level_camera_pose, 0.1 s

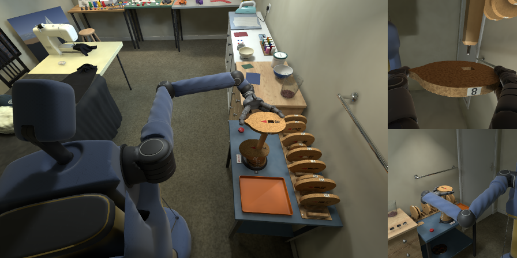R 311 698 618, 12 0 -99, 99 -1 12, 152, tips 0 -103 169, 15 101 171, -15 102 170. Base. Camera 1060, -4 77 64, 100 5 0
R578675404512500401599499512152t500500500i500500500m500500500 B500500500

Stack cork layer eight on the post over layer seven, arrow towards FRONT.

R578674404t500517507i500488506m500488505
